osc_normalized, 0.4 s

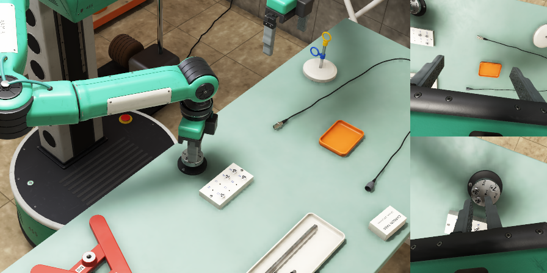R 568 -163 56, 1 -1 -100, -46 89 -1, 20. L 611 71 271, 0 0 -100, 0 100 0, 110. Camera 1256 -955 1150, -45 54 -71, 74 67 4

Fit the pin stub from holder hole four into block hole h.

[0.007, -0.005, -0.015, 0.004, 0.003, -0.001, 0.63, 0.000, 0.000, 0.000, 0.000, 0.000, 0.000, -1.00]
